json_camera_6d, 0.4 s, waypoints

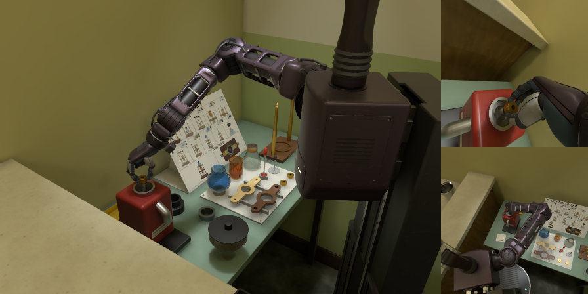R -228 90 1069, 1 87 50, -99 8 -12, 17, tips 11 24 104, 20 53 106, 4 54 105, -8 35 47, -18 35 43. Base. Camera 860, 0 -87 -50
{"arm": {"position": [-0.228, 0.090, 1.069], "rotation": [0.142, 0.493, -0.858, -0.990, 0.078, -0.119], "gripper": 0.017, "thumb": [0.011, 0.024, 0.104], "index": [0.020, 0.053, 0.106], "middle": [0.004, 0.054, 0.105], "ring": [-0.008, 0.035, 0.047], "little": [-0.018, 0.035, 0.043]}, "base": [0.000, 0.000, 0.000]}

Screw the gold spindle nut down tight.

{"arm": {"position": [-0.227, 0.090, 1.069], "rotation": [-0.665, 0.372, -0.647, -0.747, -0.325, 0.580], "gripper": 0.003, "thumb": [0.015, 0.037, 0.100], "index": [0.018, 0.044, 0.103], "middle": [0.004, 0.047, 0.102], "ring": [-0.009, 0.035, 0.047], "little": [-0.018, 0.035, 0.042]}, "base": [0.000, 0.000, 0.000]}
